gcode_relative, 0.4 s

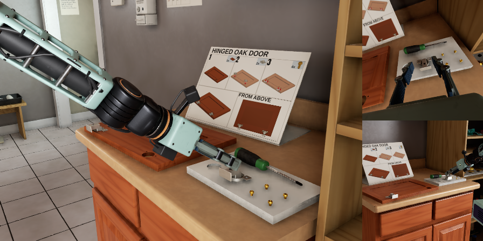R 815 -47 82, 76 30 -57, 37 -93 0, 60. Base. Camera 583 -700 378, 21 93 -29, 97 -22 -3

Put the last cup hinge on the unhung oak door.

G91 G1 X9.9 Y2.0 Z-4.7 A0.0 B0.0 C0.0 S34.4
